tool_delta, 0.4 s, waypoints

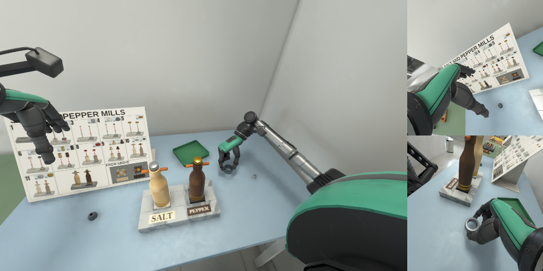R 128 450 383, 8 93 -36, -98 1 -18, 22, tips 15 21 125, 15 70 125, 6 46 63, -10 43 56, -22 42 51. L -322 210 237, 0 100 1, 48 1 -88, 96, tips 15 12 123, 21 -106 124, 4 -106 125, -13 -107 122, -28 -104 102. Base. Head -29 31. Camera 507, 3 60 80, 100 -5 0

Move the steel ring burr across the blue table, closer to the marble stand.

R495500522500501499485t501514498i502486497m500500500r500500500l500500500 L500500500 B500500500
